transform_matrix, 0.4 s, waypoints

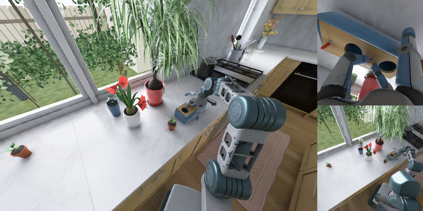R 625 279 1016, 22 33 -92, -75 66 6, 12, tips 0 -16 156, 109 0 150, 0 15 157, -96 0 156. Base. Head 30 43. Camera 12 204 1555, 63 36 -69, 50 -87 0
matrix: -0.625 -0.749 0.221 0.625 -0.674 0.660 0.333 0.279 -0.395 0.059 -0.917 1.016; gripper: 0.012; thumb: 0.000 -0.016 0.156; index: 0.109 0.000 0.150; middle: 0.000 0.015 0.157; ring: -0.096 0.000 0.156
base: 0.000 0.000 0.000
head: 0.519 0.758

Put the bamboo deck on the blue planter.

matrix: -0.625 -0.749 0.221 0.626 -0.673 0.660 0.333 0.281 -0.395 0.059 -0.917 1.010; gripper: 0.000; thumb: 0.000 -0.012 0.155; middle: 0.000 0.010 0.154; ring: -0.098 0.000 0.156
